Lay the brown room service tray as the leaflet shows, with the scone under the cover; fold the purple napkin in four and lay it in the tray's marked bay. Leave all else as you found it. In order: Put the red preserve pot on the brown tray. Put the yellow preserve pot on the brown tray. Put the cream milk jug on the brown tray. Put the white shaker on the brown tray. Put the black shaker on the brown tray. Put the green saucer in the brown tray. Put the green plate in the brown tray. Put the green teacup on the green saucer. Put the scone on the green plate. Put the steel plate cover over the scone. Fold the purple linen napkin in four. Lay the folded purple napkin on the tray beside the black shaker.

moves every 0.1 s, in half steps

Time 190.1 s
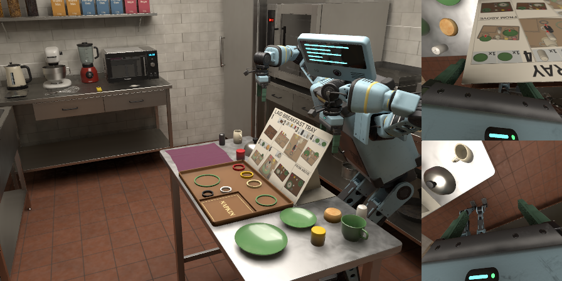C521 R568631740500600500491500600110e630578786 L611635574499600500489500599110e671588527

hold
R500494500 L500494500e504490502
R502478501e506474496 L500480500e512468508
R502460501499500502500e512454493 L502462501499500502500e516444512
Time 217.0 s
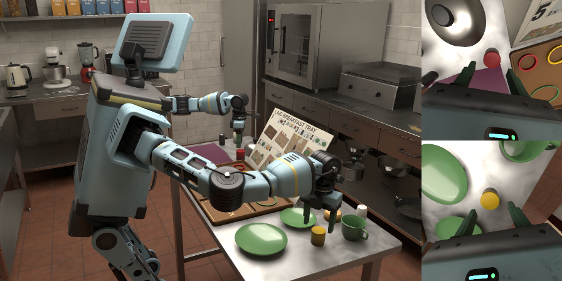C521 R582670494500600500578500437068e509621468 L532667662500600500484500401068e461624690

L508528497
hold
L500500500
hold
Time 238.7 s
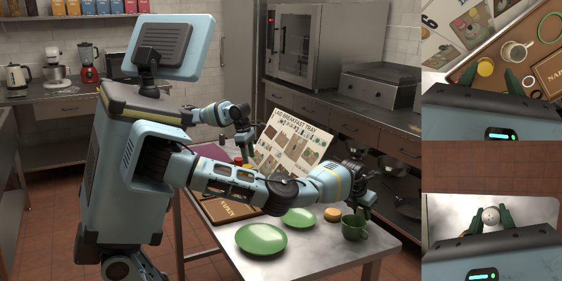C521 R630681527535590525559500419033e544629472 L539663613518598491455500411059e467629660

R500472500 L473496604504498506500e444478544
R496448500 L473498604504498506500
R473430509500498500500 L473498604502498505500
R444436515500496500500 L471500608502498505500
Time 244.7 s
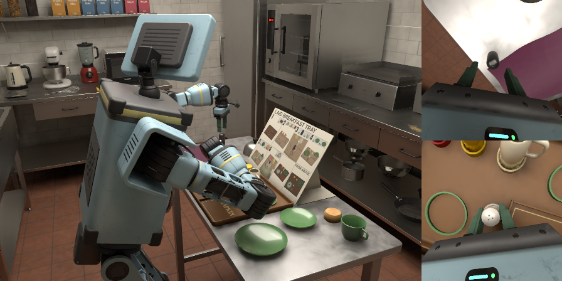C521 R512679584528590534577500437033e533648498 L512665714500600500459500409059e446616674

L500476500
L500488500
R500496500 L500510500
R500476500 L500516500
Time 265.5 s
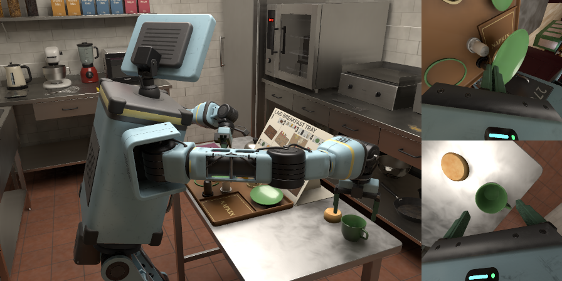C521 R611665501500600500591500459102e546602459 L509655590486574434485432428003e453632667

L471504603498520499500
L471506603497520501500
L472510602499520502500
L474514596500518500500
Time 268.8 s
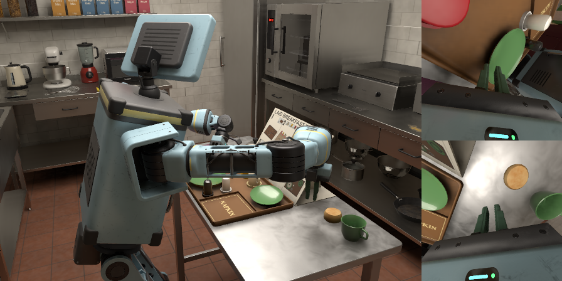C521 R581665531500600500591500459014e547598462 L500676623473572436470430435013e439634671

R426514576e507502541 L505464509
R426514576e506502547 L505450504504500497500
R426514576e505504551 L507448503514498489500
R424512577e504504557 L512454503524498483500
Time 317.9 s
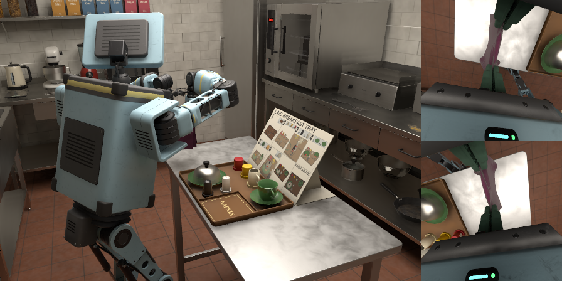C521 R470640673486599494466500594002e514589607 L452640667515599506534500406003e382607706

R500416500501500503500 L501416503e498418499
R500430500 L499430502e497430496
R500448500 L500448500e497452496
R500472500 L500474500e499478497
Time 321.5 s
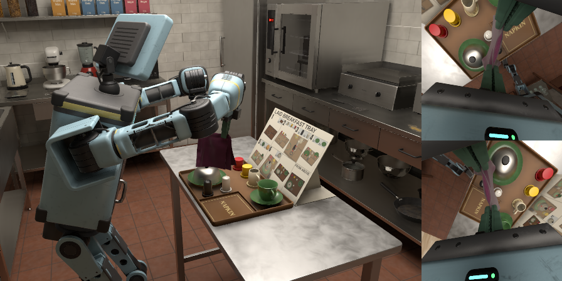C521 R509624575486599506543500590002e491581499 L492623584514599493457500410002e470591660

R510500487500510500500 L513500491500510500500
R522500473500520500500 L528500482500520500500
R531502457500526500500 L541500475500526500500
R537502451500530500500 L549502470500530500500
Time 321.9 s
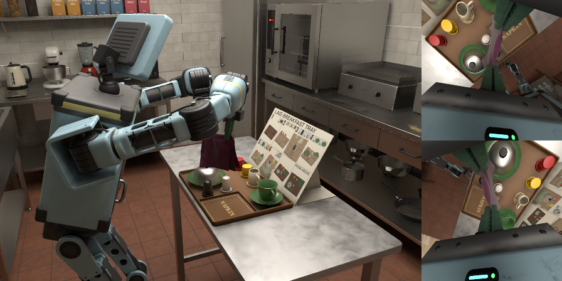C521 R513624570487599508554500584002e491581494 L497623581513599492446500416002e472592657

R537508451500532500500 L552510469500532500500
R536516453500534500500e498504457 L549518470500534500500
R536530453500534500500e498508457 L550528469499534497500
R536536453500534500500 L551536467499532497500
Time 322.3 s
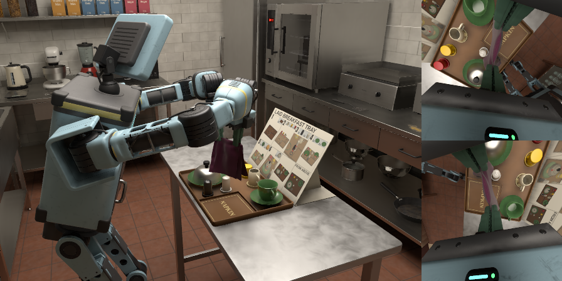C521 R521627560489599512573500568002e491582485 L508627574511599489427500432002e476595649

R534544452499532502500 L551544467500532500500
R533546454498532499500 L553546468500534500500
R533548454498532499500 L553546468500534500500
R531550457500532500500 L550548469499532497500
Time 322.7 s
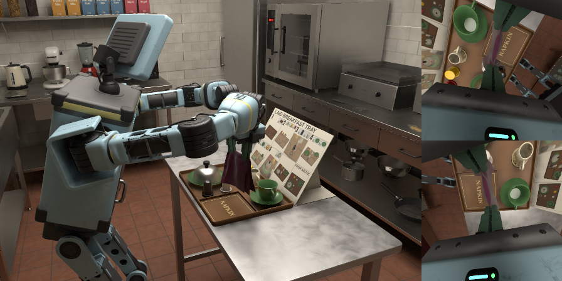C521 R528637550492599513588500548002e491588477 L520636567507599487412500452002e479600640

R519560465500524500500e498524472 L532562475499522497500
R500574476500514500500e497526474 L507574481500512500500
R473574483 L475574482500506500500
R449570480 L449568480
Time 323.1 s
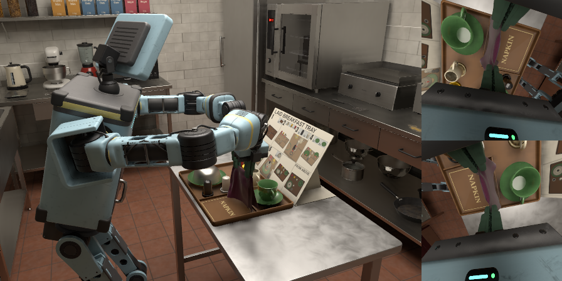C521 R529652544494599515593500537002e490594470 L522651562505599486407500463002e480608636

R438564477498500499500 L438564477e496532514
R437562474 L436564476
R439566475 L438566477
R441566479e487522467 L440564478
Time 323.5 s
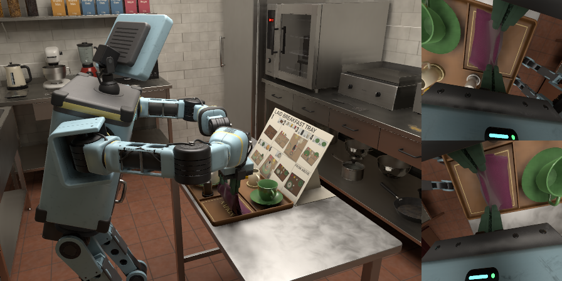C521 R515666539494599514593500537002e487600461 L508665557506599486407500463002e479616637

R443568480e487522472 L441566479
R448564480e488526474 L445564481
R459556483e491526482 L457556484
R470546488500500500521e494522490 L470546488500500500521
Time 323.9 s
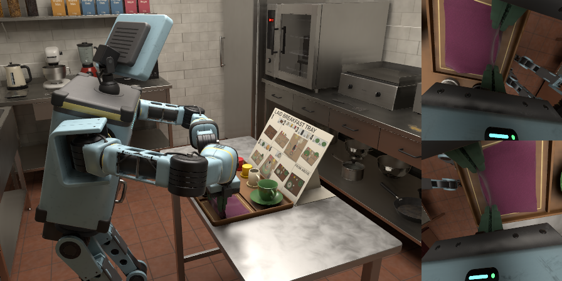C521 R504680535494599515593500537002e484605455 L497679553506599486407500462002e478624636

R486526493 L486524493
hold
hold
hold
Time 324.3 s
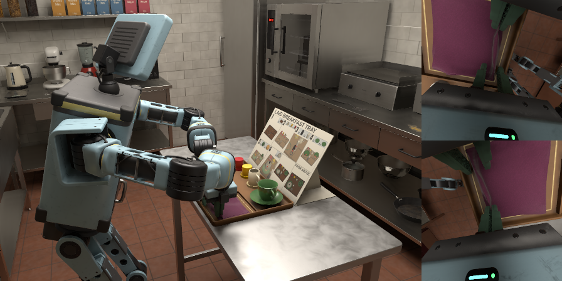C521 R502683534494599515593500537005e484606454 L495682552507599486407501462023e477625635

hold
hold
hold
R499498502
R497490501 L498490499
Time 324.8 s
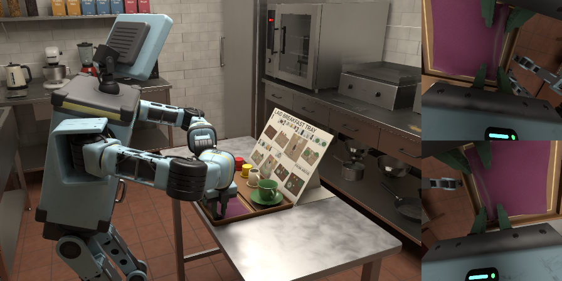C521 R502683534494599515593500537023e484606455 L495682552506599486407501462023e477625635

R495482497 L494482499
R489482495 L488482497
R481488493500500500516 L481488493499500502516
R474494490 L474492490
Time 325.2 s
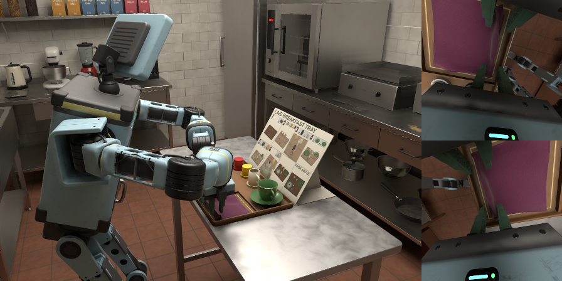C521 R500680533494599515593500537030e483605453 L493679551506599485407500462032e477624635

R470498488 L470498488
R472504489 L470504488
R477508492 L476510491
R485518495 L486518493
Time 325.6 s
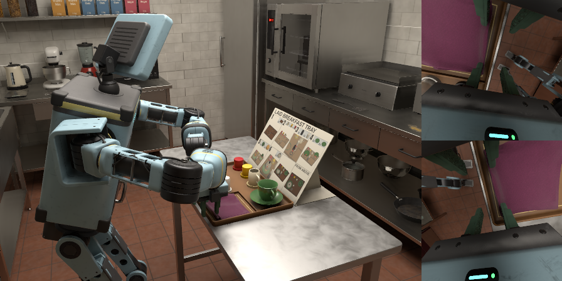C521 R494680531494599515593500537039e481605449 L487679549506599486407500462039e477625634

R495524497 L495524497
R498518499 L500516500
L500506500
hold
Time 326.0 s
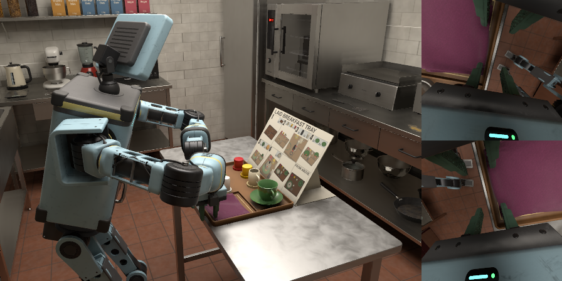C521 R493683530494599515593500537039e480607449 L486683548506599485407500462039e477627633

hold
R501478498e501482498 L499476502
R503452495499500502530 L498452508500500500530e507470508
R501434483 L493434519e507458519
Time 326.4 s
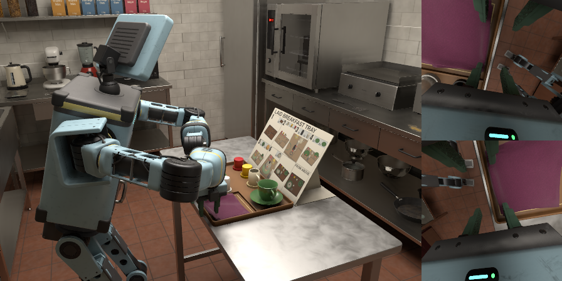C521 R494677529494599514593500537053e480604449 L486676550506599485407500462048e478625634

R497426470 L483426532
R492428447 L472428551
R491428431 L466430563
R490432427 L464434567
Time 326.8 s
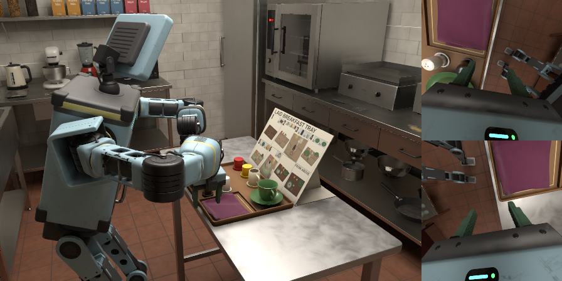C521 R492661517494599514593500537069e472597438 L480660561506599485407500462069e477616644

R490436429502500501500 L466438568
R492448443 L472450555
R495464460 L479464539
R500482478 L490480522
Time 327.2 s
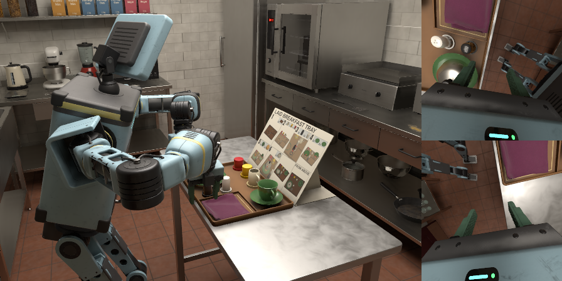C521 R491651506494599515593500537069e460595428 L474650572506599485407500462069e473611655

R502494492
hold
hold
hold
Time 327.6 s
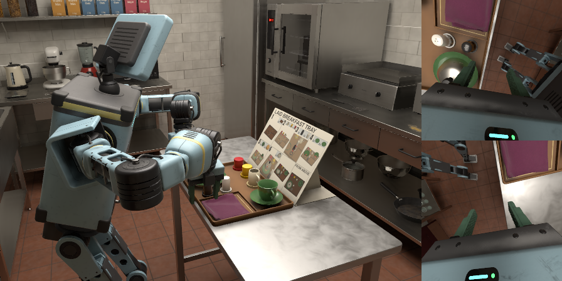C521 R491651506494599515593500537069e460595428 L474650572506599485407500462069e473610656

hold
hold
hold
hold
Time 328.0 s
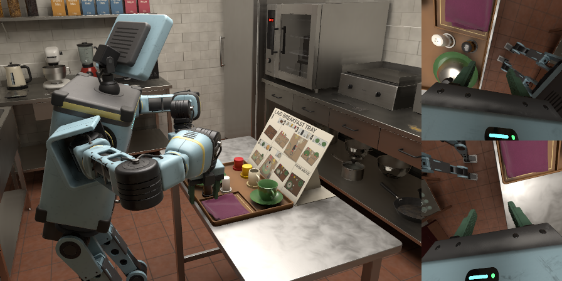C521 R491651506494599515593500537069e460595428 L474650572506599485407500462069e473610656

hold
hold
hold
hold
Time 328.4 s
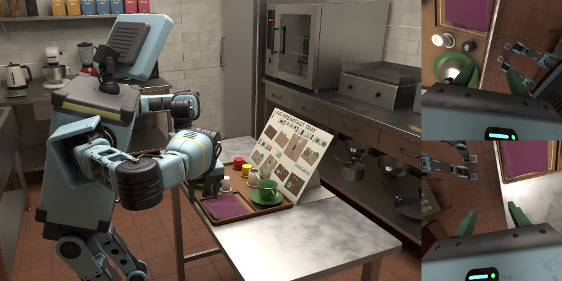C521 R491651506494599515593500537069e460595428 L474650572506599485407500462069e473610656

done
